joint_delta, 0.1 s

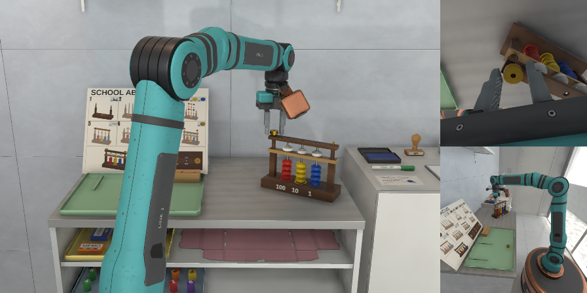R joints 14 13 86 0 81 142, 767 -168 180, 0 1 -100, 42 -91 -1, 34. Camera -658 -412 599, 91 27 -31, 28 -96 0

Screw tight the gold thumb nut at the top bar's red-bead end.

R499500500496499162500
